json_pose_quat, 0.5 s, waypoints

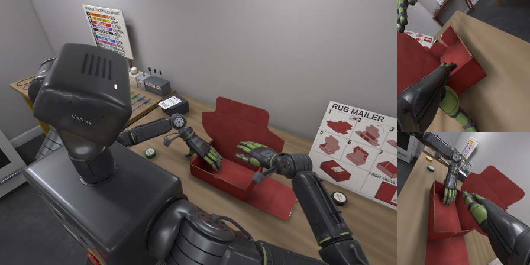R 453 -134 139, 13 22 -97, 47 84 26, 30, tips 58 102 75, 27 143 98, 4 153 102, -18 143 99, -39 120 89. L 475 119 0, 6 -2 -100, -2 100 -2, 96, tips 15 36 106, 21 -130 107, 4 -131 108, -12 -131 105, -31 -125 83. Base. Camera -102 -349 797, 60 49 -64, 59 -80 -6
{"right": {"position": [0.453, -0.134, 0.139], "rotation": [0.033, 0.250, 0.960, 0.124], "gripper": 0.030, "thumb": [0.058, 0.102, 0.075], "index": [0.027, 0.143, 0.098], "middle": [0.004, 0.153, 0.102], "ring": [-0.018, 0.143, 0.099], "little": [-0.039, 0.120, 0.089]}, "left": {"position": [0.475, 0.119, 0.000], "rotation": [0.031, -0.010, 0.999, -0.011], "gripper": 0.096, "thumb": [0.015, 0.036, 0.106], "index": [0.021, -0.130, 0.107], "middle": [0.004, -0.131, 0.108], "ring": [-0.012, -0.131, 0.105], "little": [-0.031, -0.125, 0.083]}, "base": [0.000, 0.000, 0.000]}

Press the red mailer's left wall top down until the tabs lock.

{"right": {"position": [0.457, -0.135, 0.078], "rotation": [-0.023, 0.111, 0.969, 0.218], "gripper": 0.029, "thumb": [0.056, 0.104, 0.074], "index": [0.027, 0.144, 0.096], "middle": [0.004, 0.153, 0.101], "ring": [-0.018, 0.145, 0.098], "little": [-0.040, 0.122, 0.087]}, "left": {"position": [0.475, 0.121, -0.008], "rotation": [0.026, -0.010, 1.000, -0.009], "thumb": [0.015, 0.037, 0.106], "middle": [0.004, -0.130, 0.108], "little": [-0.030, -0.125, 0.083]}}
